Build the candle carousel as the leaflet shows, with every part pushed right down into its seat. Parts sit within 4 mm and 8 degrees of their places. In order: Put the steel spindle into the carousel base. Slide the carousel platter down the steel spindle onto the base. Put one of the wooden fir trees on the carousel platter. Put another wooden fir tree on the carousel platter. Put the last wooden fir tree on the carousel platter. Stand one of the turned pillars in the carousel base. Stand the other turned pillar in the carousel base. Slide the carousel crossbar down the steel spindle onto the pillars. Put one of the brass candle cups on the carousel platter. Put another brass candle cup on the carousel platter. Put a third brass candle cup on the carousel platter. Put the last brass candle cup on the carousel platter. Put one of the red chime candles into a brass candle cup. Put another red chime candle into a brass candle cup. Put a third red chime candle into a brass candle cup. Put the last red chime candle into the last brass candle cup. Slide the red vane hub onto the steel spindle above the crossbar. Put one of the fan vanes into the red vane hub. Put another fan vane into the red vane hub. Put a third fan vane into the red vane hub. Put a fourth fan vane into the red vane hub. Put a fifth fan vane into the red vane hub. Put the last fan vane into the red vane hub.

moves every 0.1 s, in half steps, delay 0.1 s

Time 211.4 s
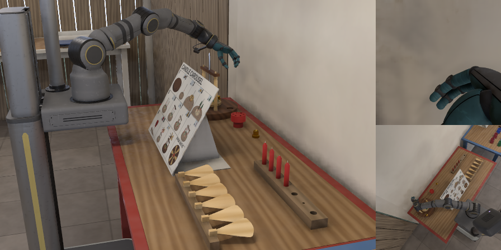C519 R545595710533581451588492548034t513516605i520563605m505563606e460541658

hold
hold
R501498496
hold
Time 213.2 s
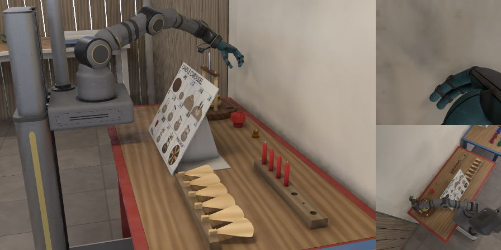C519 R550594712533581451588493547034t513516605i520563605m505563606e465540660

R488468443506516503500
R485458417509522505500
R486456395513530508500
R488460383517536508500
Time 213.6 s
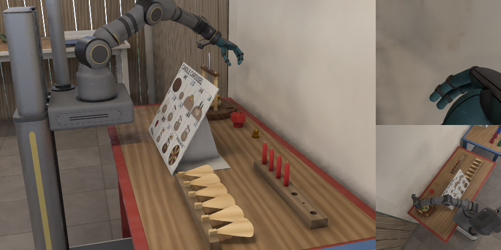C519 R548589701527583452592492538034t513516605i520563605m505563606e464532655

R496472379519540508500
R502482379519542508500
R508496382519542508500
R513504385519542506500
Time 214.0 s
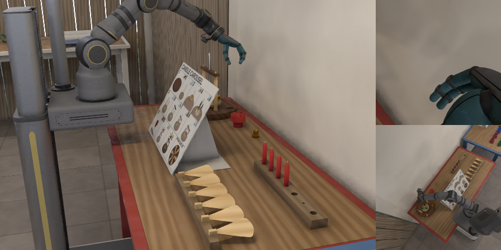C519 R547585677510590458599494510034t513516605i520563605m505563606e461518641

R517516389521542503500
R520524394520542501500e513496460
R523536398520542501500
R523544400520542499500
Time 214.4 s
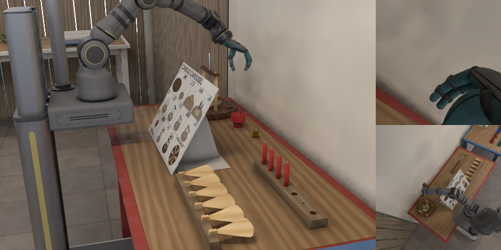C519 R550589658499595470598496483034t513516605i520563605m505563606e463517634

R526554406520542497500
R526560410520542495500
R525572416520542495500
R526580422519540493500
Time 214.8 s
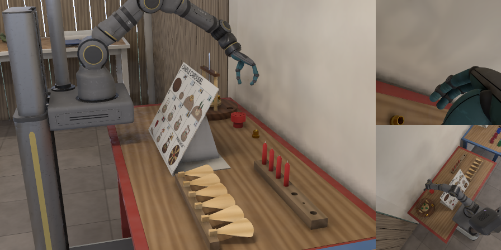C519 R554600642494598483590498457034t513516605i520563605m505563606e468521630

R523594430519540491500
R520604441517538490500
R516608453515536490500
R512604468511530490500e534564501
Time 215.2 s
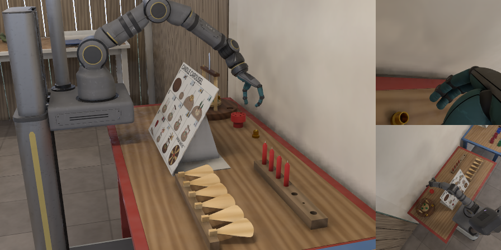C519 R559619631496600496577500436034t513516605i520563605m505563606e475530629

R506582483509522493500
R501556492505512495500
R500528498
R500512500500502498500
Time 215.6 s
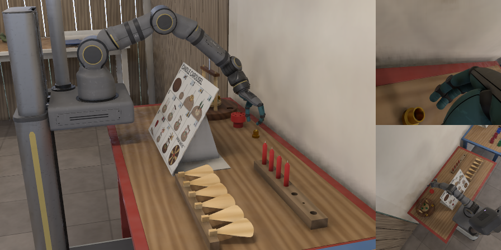C519 R559630629499600500570501428034t513516605i520563605m505563606e478537629

hold
R500498498
hold
R500500498
R503506496
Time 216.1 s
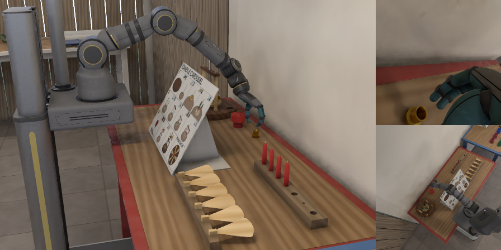C519 R559631629500600500569500428034t513516605i520563605m505563606e478538629

R507514491t500504500i500497500m500496500
R510528487i500498499m500498499
R510540487t501511498i500495499m500495498
R507540491t500501500i500499500m500499500
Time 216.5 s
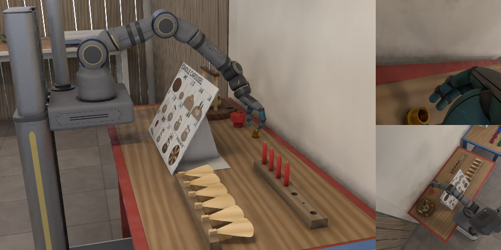C519 R561636627500600500569500428026t513521604i520560605m505560605e480542629

R501530496t501507498i500497500m500496499
R500516500t500497501i500500501m500500501
Rt500503500i500498500m500498500
Rt499496501i500500501m500501501
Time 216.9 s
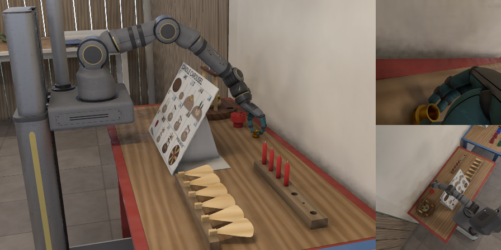C519 R561640627500600500569500428022t513523604i520558605m505558605e481545629

Rt500501500i500497500m500498500
Rt500503500i500495500m500495500
Ri500494500
Ri500494500m500495500
Rt500498500i500499499m500495500
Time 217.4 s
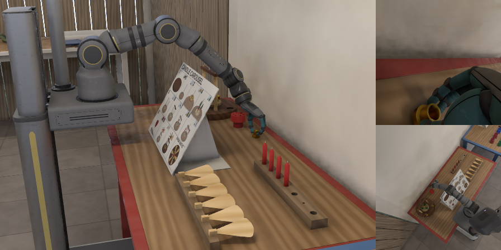C519 R561640627500600500569500428016t513525604i520554606m505553605e481545629

Ri500500499m500495500
Rt500503499i500496499m500499499
Rt501512497i499492499m500498498
Rt501514497m500497498
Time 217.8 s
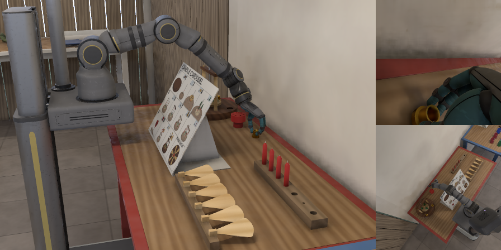C519 R561640627500600500569500428015t513523604i520552605m505550605e481545629

Rt501511497
Rt501512497i499492498
Rt502514496i498491497m500495498
hold
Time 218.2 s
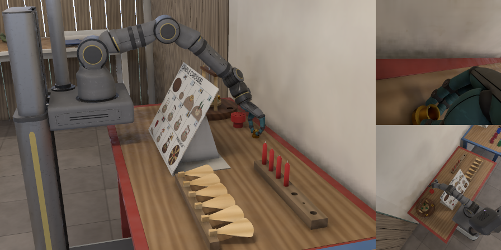C519 R561640627500600500569500428013t512525604i521552606m505551605e481545629

Rt502515495i498490496m500494497
Rt502516495
R500502500
hold
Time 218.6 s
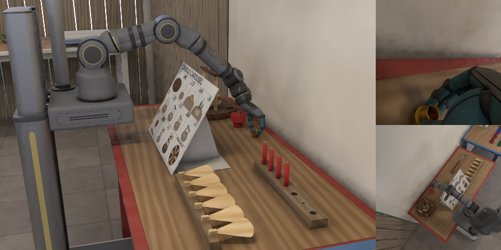C519 R561640627500600500569500428013t512525604i521551606m506550605e481545629

hold
R500490500t503518494i498489497m499494498
R503476504500498500500t503519493i497489496
R506458517500490500500t504520493i497488496m499493497
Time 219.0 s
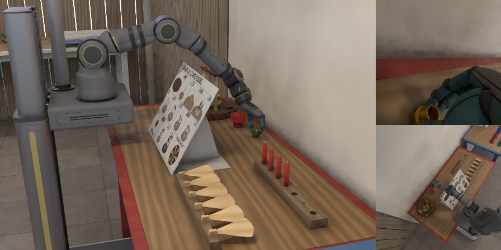C519 R561639627500600500569500428012t512525604i521551606m505550605e480544629

R508448531500478500500
R512440545500468500500i498487495m500492497
R511438549500460500500
R511440551502458500500
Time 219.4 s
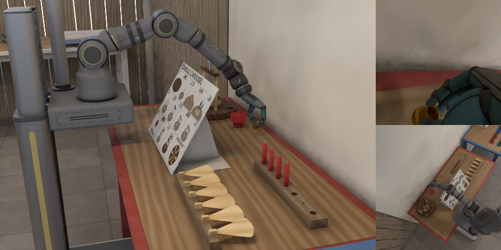C519 R563632632500600500577500436012t513526604i520552606m505550605e479539629

R507444550502456500500
R506448548500456500500
R502452546500456500500
R500456544500456500500
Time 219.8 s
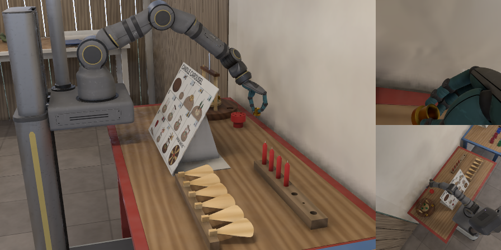C519 R564620642500600500593500463012t513525604i521551606m506550605e475531627

R497458541502456502500
R495456541502456500500e491480465
R491458542502456500500
R487460540500456500500
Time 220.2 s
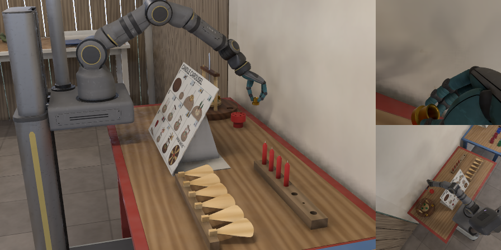C519 R563612650500600500600500490012t513525604i521551606m506550605e474527622

R485464540500456500500
R483466541500456500500
R481468541502456500500
R479470541502454502500
